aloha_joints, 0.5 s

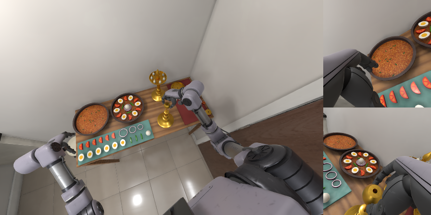R joints 3 19 127 38 -90 12, 447 -244 1124, -9 30 -95, 98 22 -2, 22, tips 14 20 124, 23 71 126, 5 45 63, -12 43 56, -28 41 50. L joints 23 17 89 22 -79 -6, 583 361 1063, -7 -3 -100, -99 11 7, 96, tips 15 12 123, 26 -105 124, 5 -106 125, -16 -106 122, -40 -102 103. Torso joints 653. Base. Camera 210 -35 1744, 35 -24 -91, -57 -82 0
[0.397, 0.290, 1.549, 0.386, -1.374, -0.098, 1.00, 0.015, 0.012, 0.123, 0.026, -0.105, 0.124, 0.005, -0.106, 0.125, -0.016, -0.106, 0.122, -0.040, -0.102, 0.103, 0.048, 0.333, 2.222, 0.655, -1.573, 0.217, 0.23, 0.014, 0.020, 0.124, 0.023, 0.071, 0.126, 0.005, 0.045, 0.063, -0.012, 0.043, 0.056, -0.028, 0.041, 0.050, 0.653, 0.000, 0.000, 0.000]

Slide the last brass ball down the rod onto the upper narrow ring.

[0.397, 0.289, 1.548, 0.386, -1.373, -0.098, 1.00, 0.015, 0.012, 0.123, 0.026, -0.105, 0.124, 0.005, -0.106, 0.125, -0.016, -0.106, 0.122, -0.040, -0.102, 0.103, 0.010, 0.304, 2.165, 0.626, -1.502, 0.156, 0.07, 0.021, 0.052, 0.114, 0.020, 0.040, 0.113, 0.005, 0.045, 0.063, -0.012, 0.043, 0.056, -0.028, 0.041, 0.050, 0.653, 0.000, 0.000, 0.000]
